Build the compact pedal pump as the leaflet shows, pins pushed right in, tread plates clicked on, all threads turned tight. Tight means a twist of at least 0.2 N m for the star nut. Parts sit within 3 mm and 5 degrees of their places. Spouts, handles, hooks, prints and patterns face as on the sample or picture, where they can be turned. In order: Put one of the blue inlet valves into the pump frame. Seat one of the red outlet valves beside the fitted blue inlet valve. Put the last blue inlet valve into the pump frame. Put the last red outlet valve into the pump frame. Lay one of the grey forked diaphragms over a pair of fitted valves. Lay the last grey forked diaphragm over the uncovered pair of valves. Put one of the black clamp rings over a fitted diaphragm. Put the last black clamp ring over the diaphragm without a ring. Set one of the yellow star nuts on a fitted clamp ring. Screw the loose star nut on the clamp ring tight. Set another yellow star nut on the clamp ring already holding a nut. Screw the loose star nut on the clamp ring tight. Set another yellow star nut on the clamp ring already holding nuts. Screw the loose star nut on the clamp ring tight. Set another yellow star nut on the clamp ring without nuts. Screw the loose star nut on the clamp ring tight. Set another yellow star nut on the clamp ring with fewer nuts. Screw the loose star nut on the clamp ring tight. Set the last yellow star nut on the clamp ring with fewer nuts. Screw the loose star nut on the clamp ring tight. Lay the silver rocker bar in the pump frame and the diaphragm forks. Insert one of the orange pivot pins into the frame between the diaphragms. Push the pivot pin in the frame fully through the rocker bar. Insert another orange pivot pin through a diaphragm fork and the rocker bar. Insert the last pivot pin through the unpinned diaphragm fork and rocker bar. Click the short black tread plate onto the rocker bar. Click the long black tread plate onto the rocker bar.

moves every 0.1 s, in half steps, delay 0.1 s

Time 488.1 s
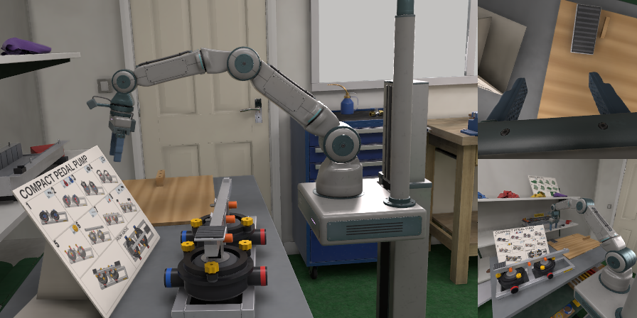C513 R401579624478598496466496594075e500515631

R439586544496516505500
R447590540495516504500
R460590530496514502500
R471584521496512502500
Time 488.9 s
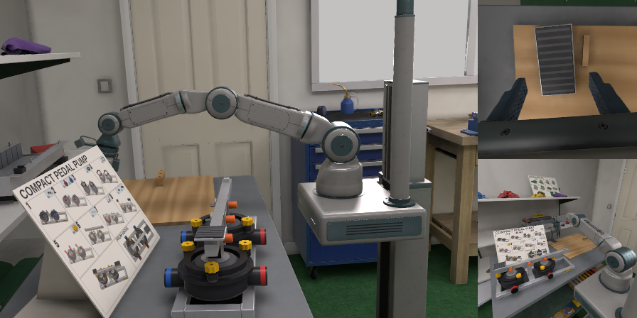C513 R386609635475597496483500599075e488538635

hold
hold
hold
hold
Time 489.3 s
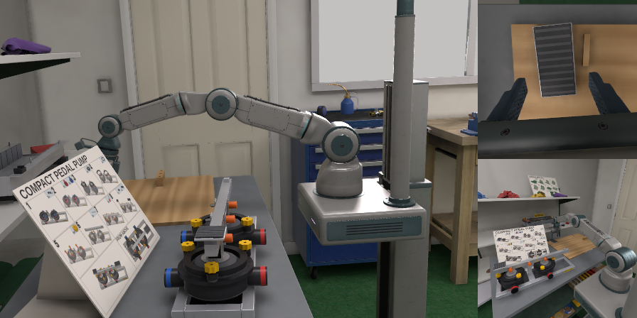C513 R386610635475597496483500599075e488538635

R497512498499500502500
R494526498
R490546497500498500500
R485554496
R486554495
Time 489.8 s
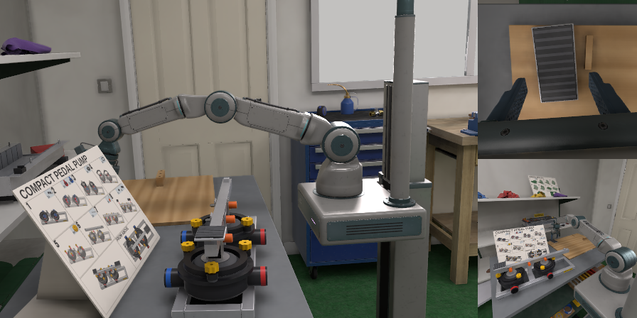C513 R385616634475597495482500598075e486544634

R490542497
R493526500
R496516499
hold
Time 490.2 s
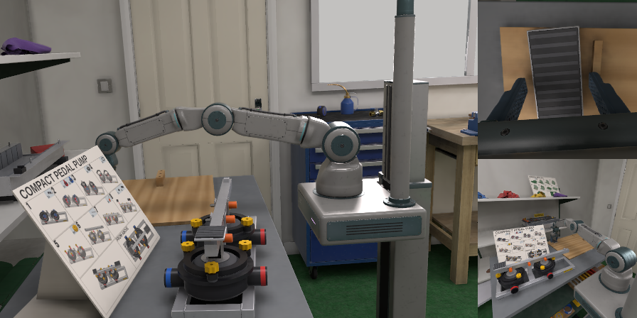C513 R383624634475597495482500598075e484551634

R500502500
hold
R499500502499500502460
R499500502499500502460
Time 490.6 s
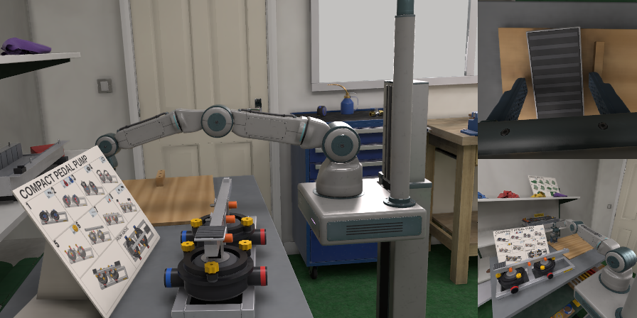C513 R383624634474597495482500598072e484551634

R500500500500500500460
R500500500500500500490
R500500500500500500490
R500500500500500500490
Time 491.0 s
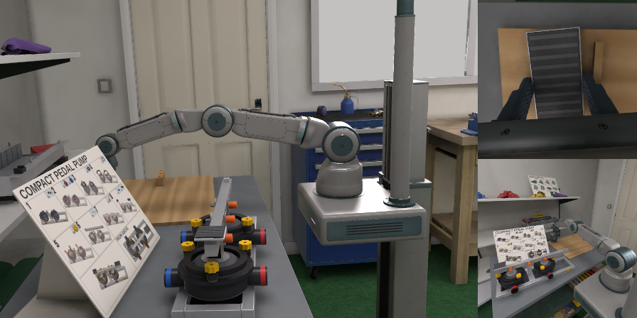C513 R383624634474596495482500598059e484551634

hold
hold
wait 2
R500482500
R500462500500498500500
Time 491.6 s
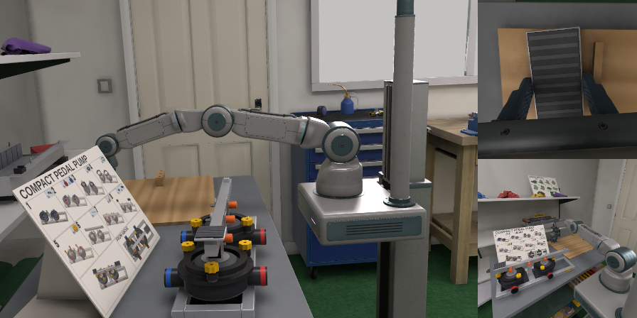C513 R383624634474597495482500598059e484550634

R503432500500494500500
R507414498501488498500
R511396496502482497500
R518388493502478497500
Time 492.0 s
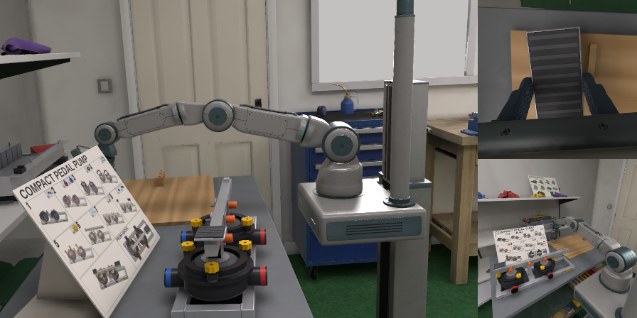C513 R383610633475597494476500597059e486544634

R526386489502476497500
R535386487502476497500
R545392481502474497500
R553396477502472497500
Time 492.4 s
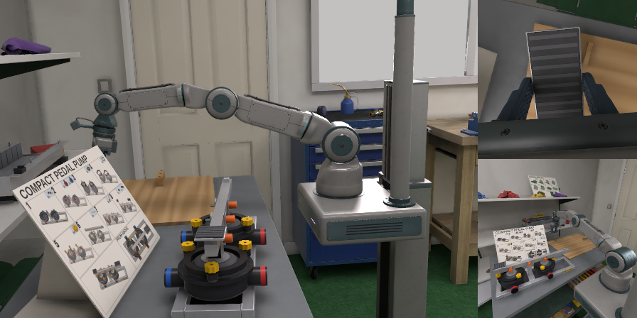C513 R389587631478597492460499592059e491531634

R562402475501472498500
R569408469500472497500
R580418465500470497500
R585426462501470496500
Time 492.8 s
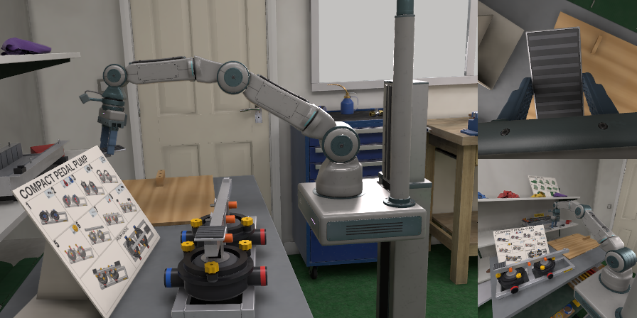C513 R402567625482598488443499582059e502512634

R592436459501470498500
R597444458500470497500
R601454456500468497500
R604464453500468497500
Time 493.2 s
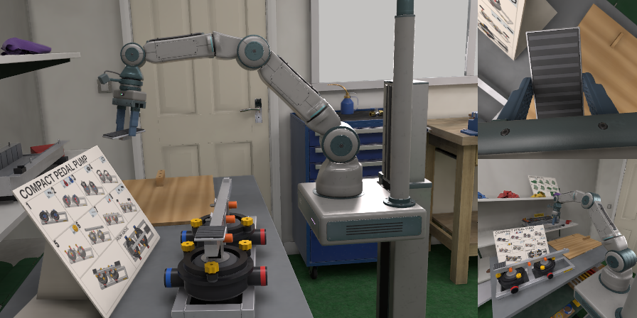C513 R421555617486598485426500567059e519495634

R606474453498468499500
R609482453498470499500
R609492453498470499500
R608502451498470499500
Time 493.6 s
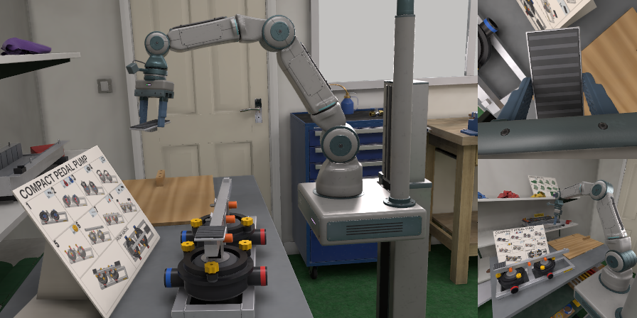C513 R443550607490598482413500550059e538484632

R608512451498470499500
R607522456498472499500
R602534455497472500500
R600544455497474500500
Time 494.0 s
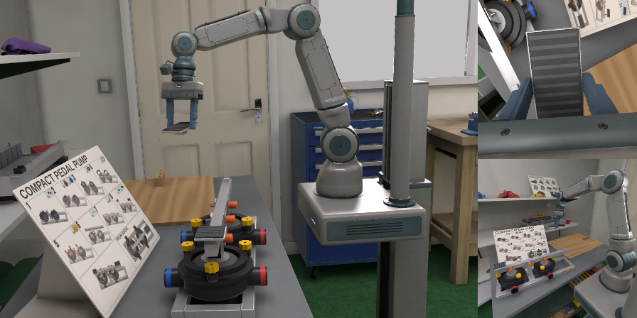C513 R465553598494598479405501531059e554478630

R592558459497474500500
R581570463497476500500
R562580472497478500500
R543580480497482500500
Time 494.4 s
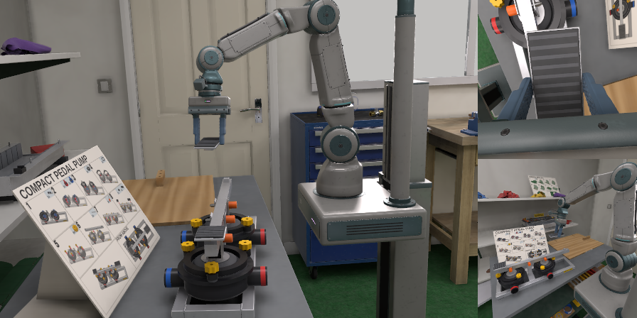C513 R483566589497597476401500513059e563476628

R523566490498488499500
R511546496498492499500
R503522500
hold
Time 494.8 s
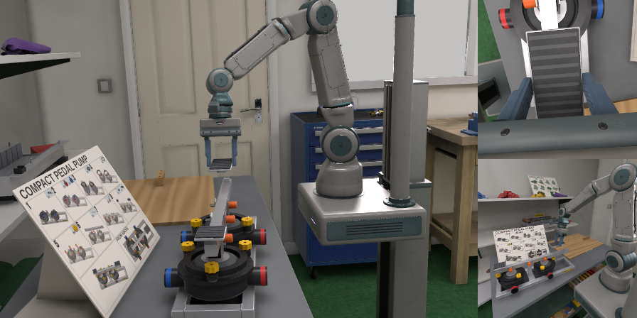C513 R488578587500597475400501505059e560477628

hold
R500502513
R503504530
R506508548
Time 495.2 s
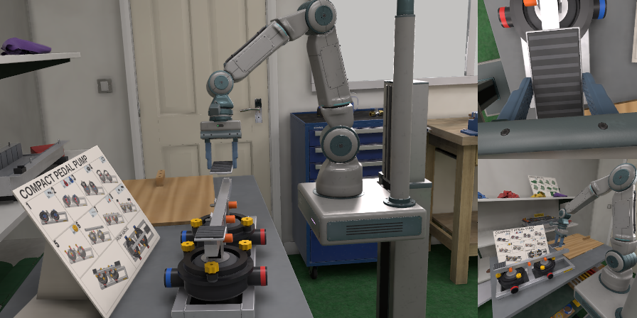C513 R488579589499597475400501505059e560477628

R509510560
R508514559
R506516548
R504520528500500500500
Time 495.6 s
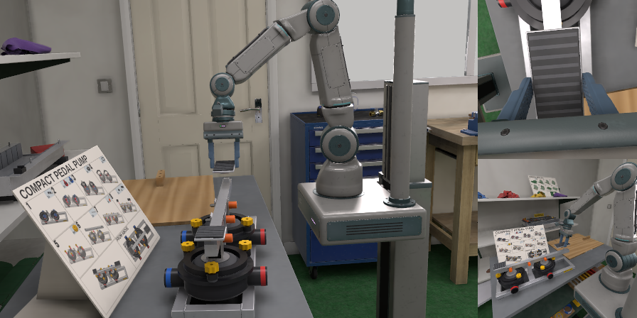C513 R490581600499597474400501505059e562477630

R502524511
R500524503
R500520500
R500516500
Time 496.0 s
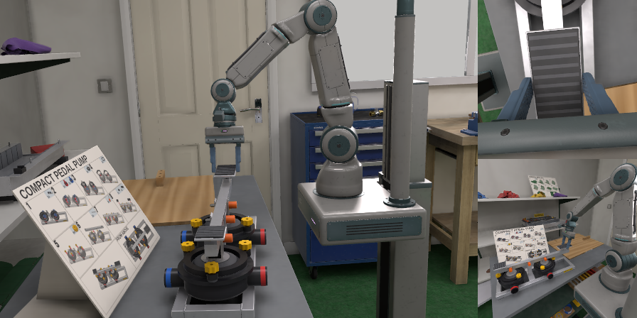C513 R490586603499597474400501505059e560477630

R500514500
R500514500
R500514500
R500510500
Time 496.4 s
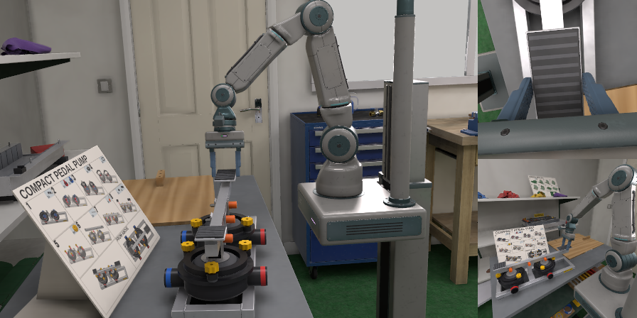C513 R490589603499597474400500505059e558477631

R500508500500500500500
hold
hold
R500514500
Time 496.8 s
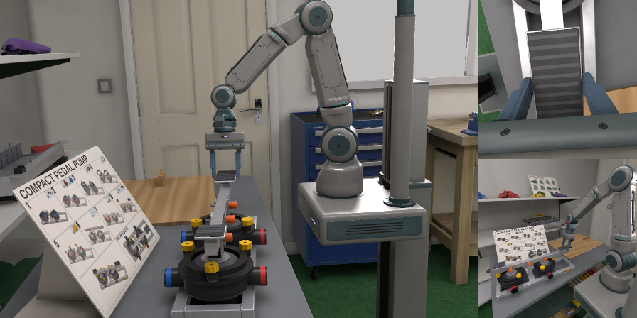C513 R490589603499596473400500505059e558477631

R500520500
R498526499
R498532499
hold
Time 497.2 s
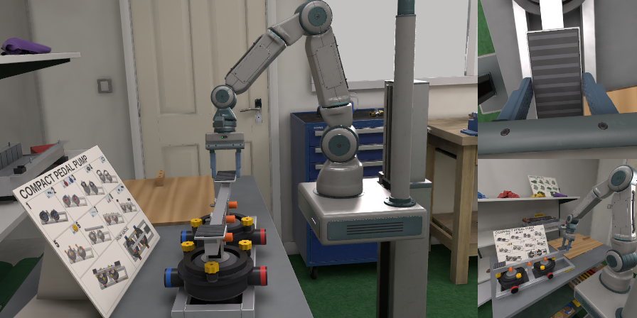C513 R490589603499596473400501505059e557477631

hold
R501524498
R501516498
R501508498
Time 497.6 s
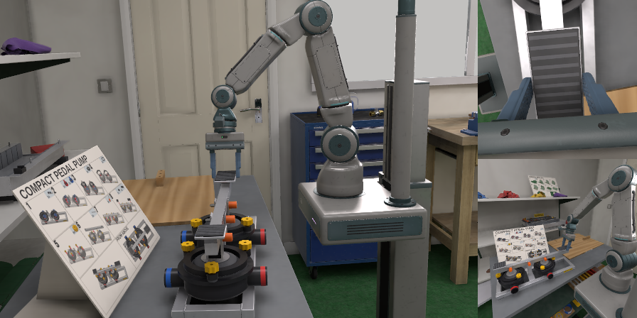C513 R490589603499596473400500505059e558477631

R501500498
R501494498
R500488500
R500488500
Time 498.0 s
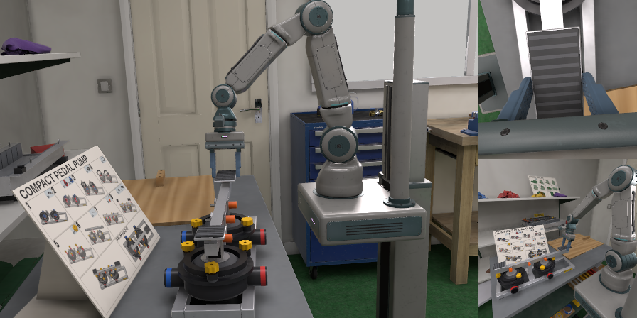C513 R490589603499597474400500505059e559477630

hold
hold
R500504500
R500510500
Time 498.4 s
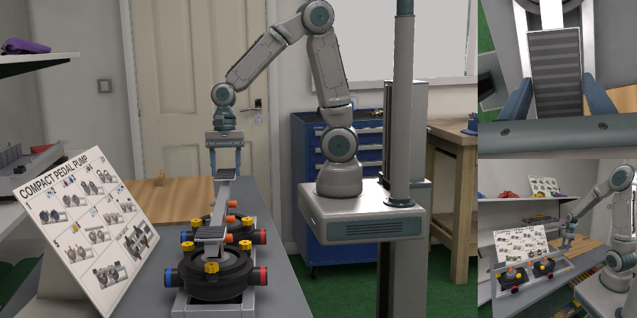C513 R490588603499597475400500505059e559477630

R500514500
R500516500
hold
hold
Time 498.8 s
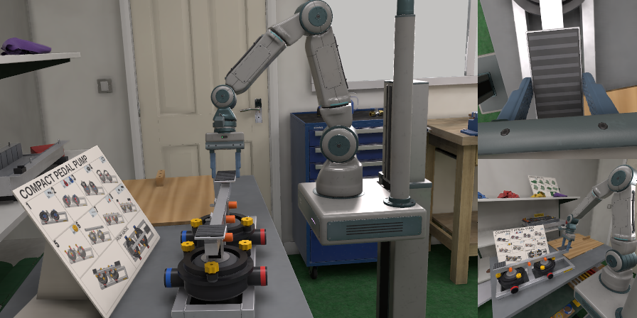C513 R490589603499596473400500505059e557477631

R500508500
R500504500
R500502500
R500504500503500500516
hold
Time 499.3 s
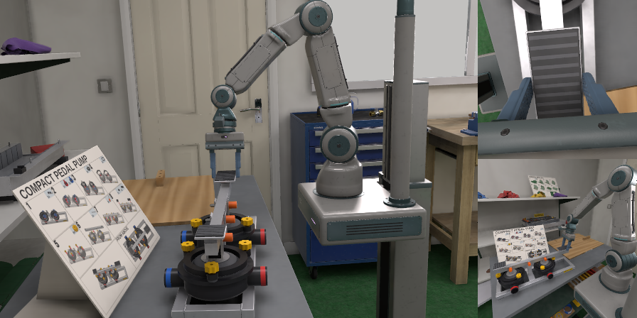C513 R490589603499596473400500505059e558477631

hold
R500500500
R500498500500500500500
hold
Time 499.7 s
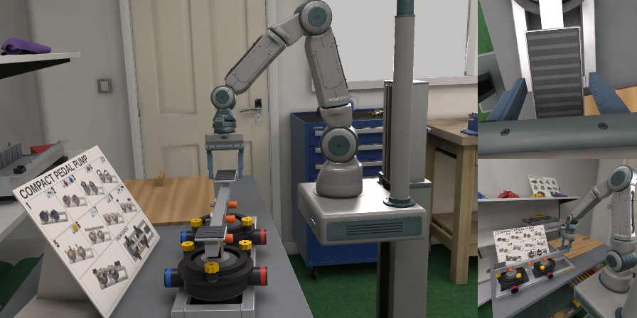C513 R490590603499597474400500505075e557477631

R500500500
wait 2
R501484506
R501464508
R503440510
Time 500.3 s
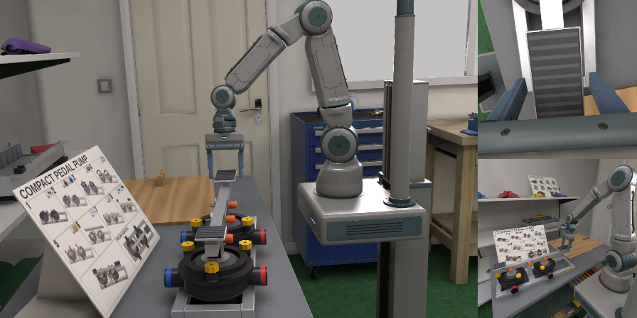C513 R490588603499596474400500505075e560477630

R501424506503500500503
R493416502513500500500
R488422499523500500503
R485442496528500499500
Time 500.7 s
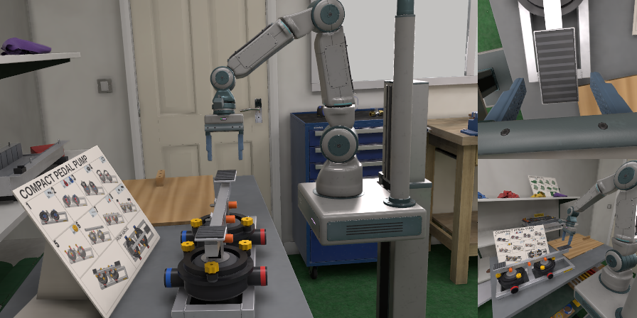C513 R489572604499598479400500505079e568476628

R485464496530502497500
R487482497524502498500
R490490497517500501500
R496496499
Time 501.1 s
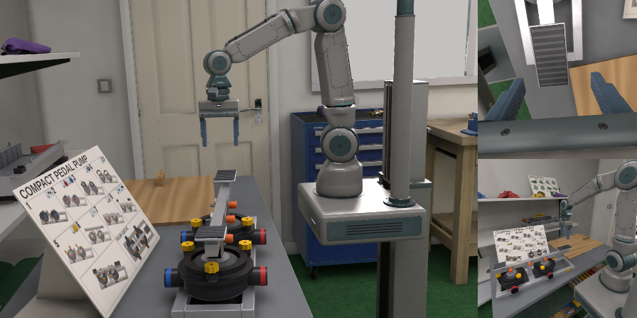C513 R486565604500600497400500505079e566476628

hold
hold
hold
hold
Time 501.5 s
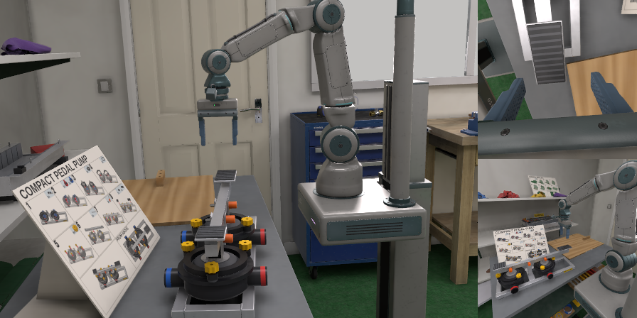C513 R486565603500600500400500505079e565476628

R501502498
hold
hold
hold
hold
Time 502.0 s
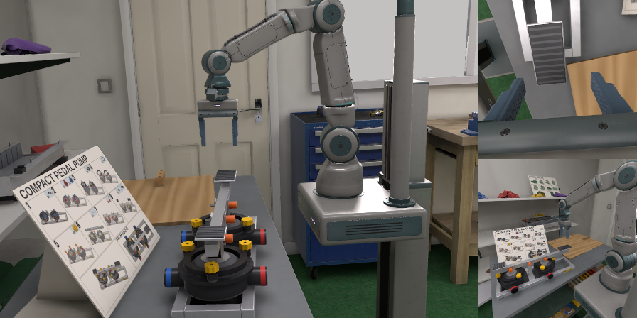C513 R486565603500600500400500505079e565476628

hold
hold
hold
hold
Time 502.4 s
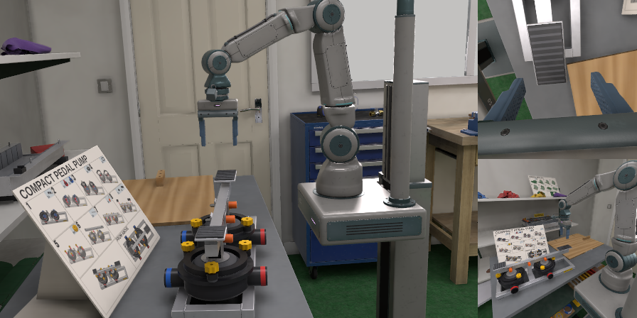C513 R486565603500600500400500505079e565476628

hold
hold
hold
hold
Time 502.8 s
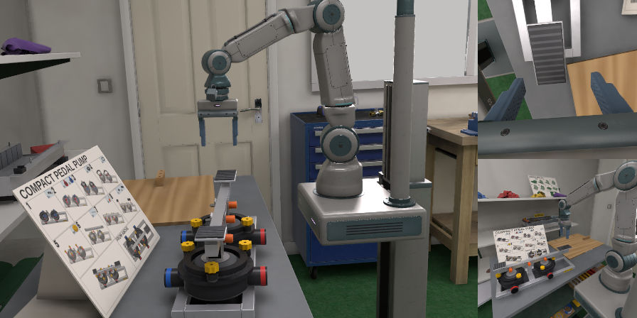C513 R486565603500600500400500505079e565476628

done
